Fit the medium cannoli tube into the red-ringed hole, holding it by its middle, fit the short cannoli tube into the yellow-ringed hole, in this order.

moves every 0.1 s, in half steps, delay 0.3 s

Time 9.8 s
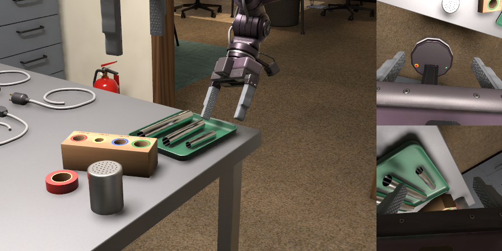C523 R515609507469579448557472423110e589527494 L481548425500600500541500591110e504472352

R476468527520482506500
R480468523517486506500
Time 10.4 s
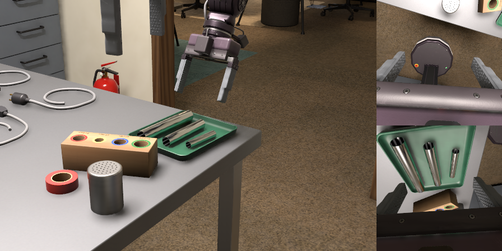C523 R504600518472588461577496437110e575518491 L481548425500600500541500591110e504472352

hold
hold
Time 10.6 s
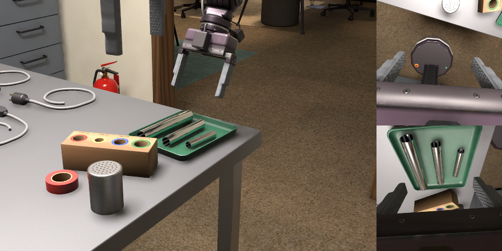C523 R503598519472589463579499439110e573517491 L481548425500600500541500591110e504472352

hold
R506498492
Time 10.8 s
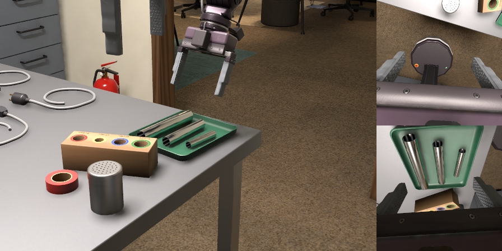C523 R503598520472589464579500439110e573517490 L482548425500600500541500591110e504472352

R506498489
R506496489
hold
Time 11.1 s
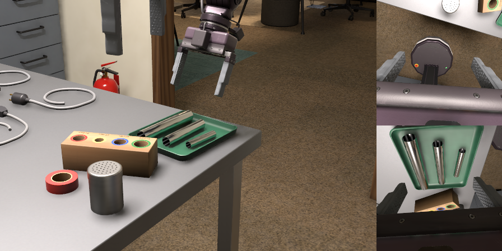C523 R503598520472589464579500439110e573517490 L481548425500600500541500591110e504472352

hold
hold
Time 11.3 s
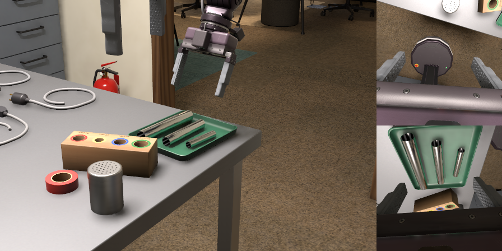C523 R503598519472589464579500439110e574517491 L481548425500600500541500591110e504472352

R499508490500498500460
R497518486500498500460
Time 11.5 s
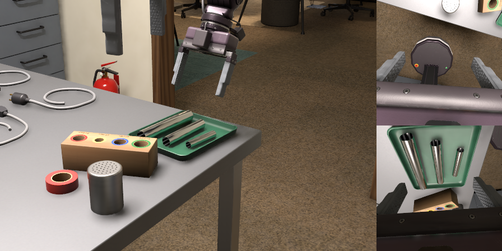C523 R503598519472589464579500438110e575517491 L482548425500600500541500591110e504472352

R494526483499500501460e490508496
R492526483497500503500e490510496
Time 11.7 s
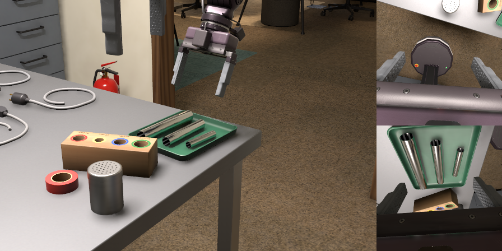C523 R503598519472589464579500439110e575517491 L481548425500600500541500591110e504472352

R493526484499500504460e487520496
R492526483499500504460e484522493
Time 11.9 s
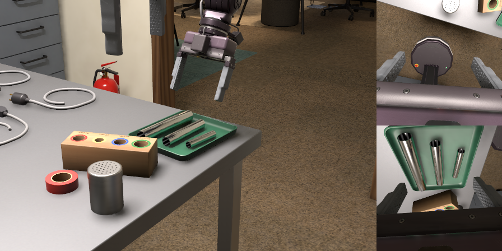C523 R502601517472589463579499439104e574518491 L481548425500600500541500591110e504472352

R493528484497500503465
R493530482497500503500
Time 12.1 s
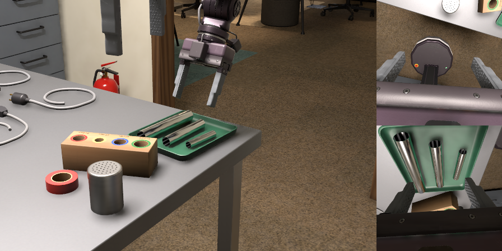C523 R501604516472588462580499439075e574519491 L481548425500600500541500591110e504472352

R492528483
R494528483
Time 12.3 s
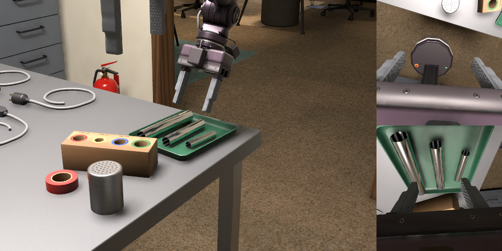C523 R500607515471587461580500439064e574521491 L482548425500600500541500591110e504472352

R494528483
R493528484
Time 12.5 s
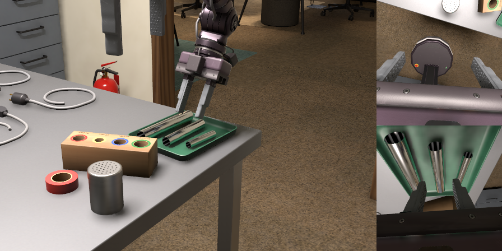C523 R499611513470587460580500439036e573523490 L481548425500600500541500591110e504472352

R496526487
R499520490
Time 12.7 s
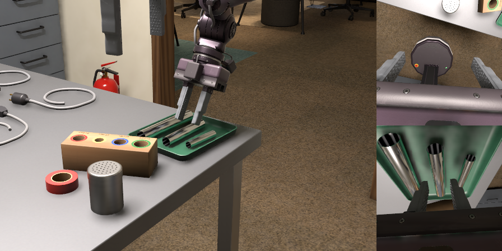C523 R498614512470587460579500439035e572525489 L481548425500600500541500591110e504472352

R500510492
hold
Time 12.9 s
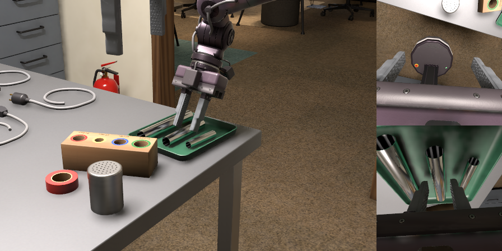C523 R497618511470587460580500439035e571527489 L482548425500600500541500591110e504472352

R503498494
R503498494500500500465
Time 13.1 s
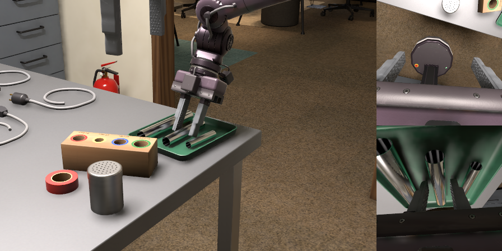C523 R496620510470587460580500439035e570528488 L481548425500600500541500591110e504472352

hold
hold
hold
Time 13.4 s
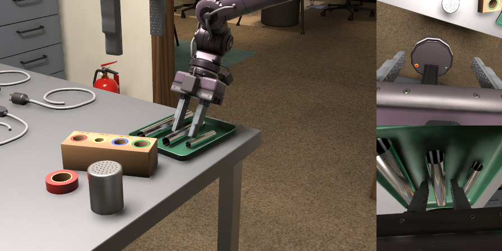C523 R496620510469587460579500439035e569529488 L482548425500600500541500591110e504472352

hold
hold
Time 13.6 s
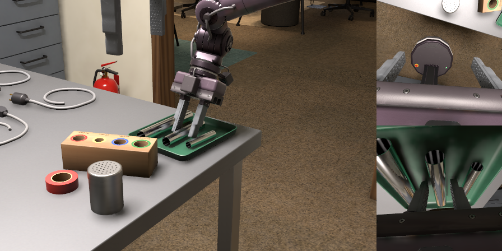C523 R496620510470586460580500439035e569529488 L482548425500600500541500591110e504472352

hold
hold
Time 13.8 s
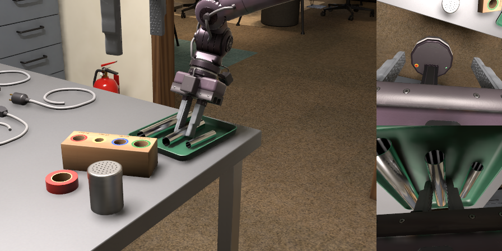C523 R496620510470587460580500439021e569529488 L481548425500600500541500591110e504472352

hold
R504496496
hold
R503496497
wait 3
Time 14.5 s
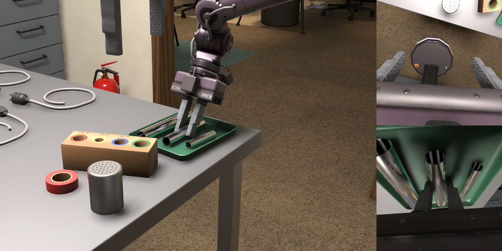C523 R496620510470587460580500439021e569529488 L481548425500600500541500591110e504472352

R499470490
R490444487504496501500
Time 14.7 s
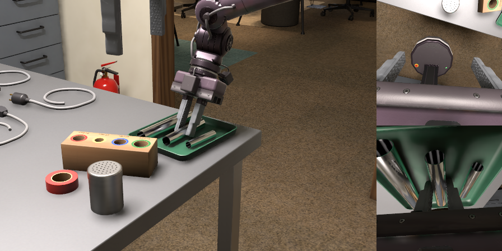C523 R496620511470587460580500439021e569529487 L482548425500600500541500591110e504472352

R475430480518482504500
R461428472534466509500
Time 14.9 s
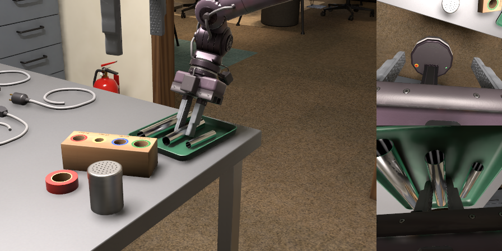C523 R496620511470587460580500439021e569529487 L481548425500600500541500591110e504472352

R449434466545454512500
R445446464552448513500
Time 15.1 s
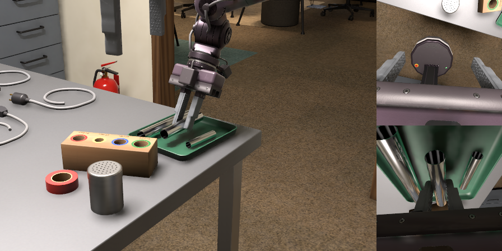C523 R495614510469587461580501440021e571526489 L481548425500600500541500591110e504472352

R438454463555446513500
R435458463555446513500
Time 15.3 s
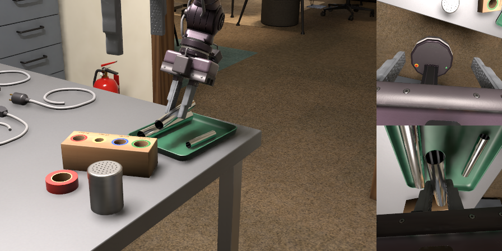C523 R490606507471590468587511452021e573520490 L482548425500600500541500591110e504472352

R431462461554446514500e466470483
R429466460555446516500e463472480
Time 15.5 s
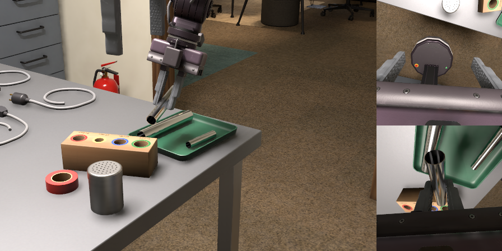C523 R484601504472594481594523473021e572516490 L481548425500600500541500591110e504472352

R428472459555444516500e461476477
R428476459557444514500
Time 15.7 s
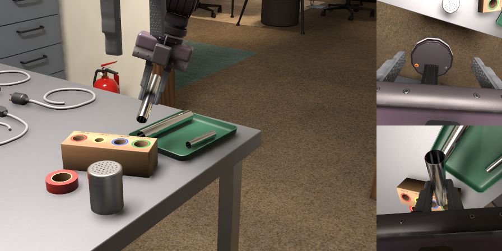C523 R476596500470595495595530499021e570512489 L481548425500600500541500591110e504472352

R432480460557444514500
R437486462555444516500
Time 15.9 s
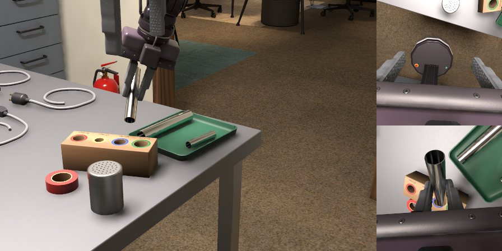C523 R468593496464593508591533526021e566509487 L481548425500600500541500591110e504472352

R442494467552448516500
R451500470548452514500
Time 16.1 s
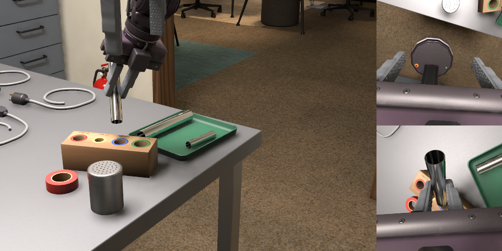C523 R460590492456588519580529552021e562506484 L482548425500600500541500591110e504472352

R462510476535464510500
R470518481520480506500e483528489
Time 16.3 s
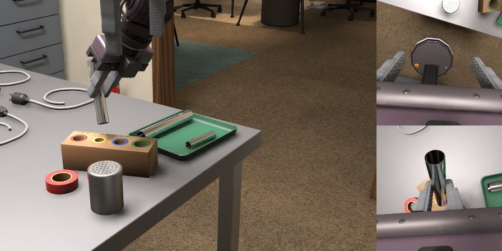C523 R453589488447580526565519573021e559505482 L481548425500600500541500591110e504472352

R484514490508492503500
hold
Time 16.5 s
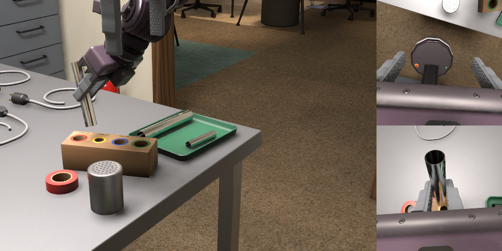C523 R447589484437572530550507587021e557505481 L481548425500600500541500591110e504472352

hold
hold
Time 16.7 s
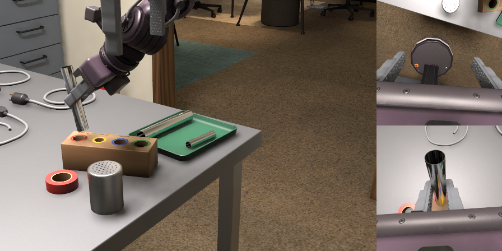C523 R443591482433568530542501591021e555507480 L482548425500600500541500591110e504472352

hold
R501498496
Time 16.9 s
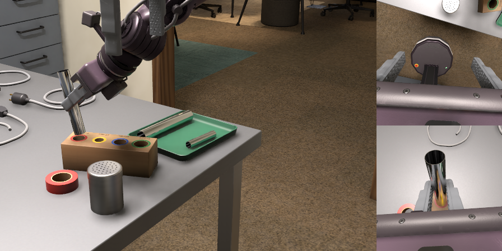C523 R442592482433567530541500591021e555508480 L481548425500600500541500591110e504472352

R500498497
R500500497
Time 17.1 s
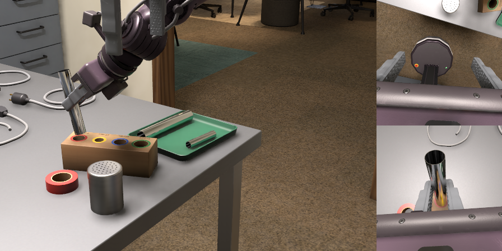C523 R443592482433567530541500591021e555508480 L482548425500600500541500591110e504472352

hold
hold
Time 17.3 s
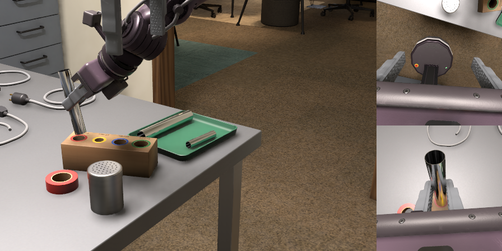C523 R443592482433567530541500591021e555508480 L482548425500600500541500591110e504472352

R501496499
hold
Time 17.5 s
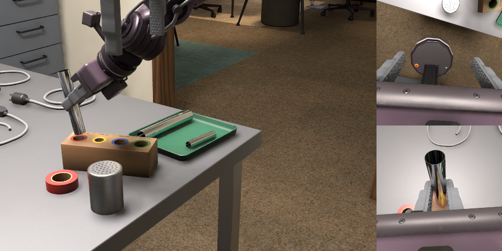C523 R442592482433567530541500591021e554509480 L481548425500600500541500591110e504472352

R501500499501498501500
R501504496
R503508497
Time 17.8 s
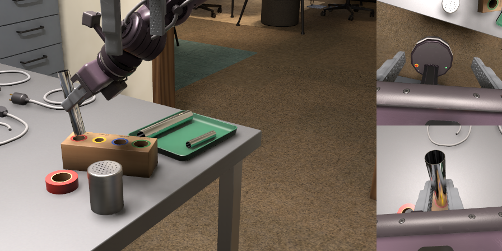C523 R442592482433567530541500591021e554509480 L482548425500600500541500591110e504472352

R501510499
R500508497
